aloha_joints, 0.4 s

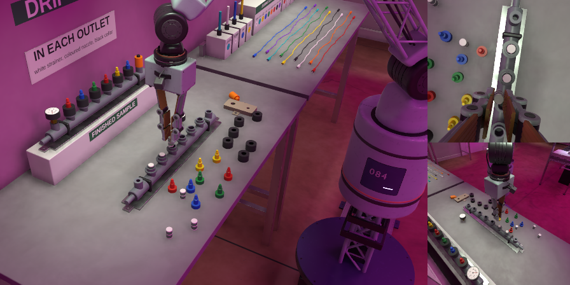R joints 53 36 104 1 39 -54, 495 -600 141, 2 0 -100, 0 -100 0, 17. Torso joints 132. Base. Camera 1437 -3 919, -73 -35 -59, -46 89 4
[0.918, 0.626, 1.817, 0.024, 0.685, -0.938, 0.09, 0.132, 0.000, 0.000, 0.000]

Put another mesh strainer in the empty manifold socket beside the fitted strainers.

[0.953, 0.625, 1.829, 0.001, 0.682, -0.956, 0.08, 0.132, 0.000, 0.000, 0.000]
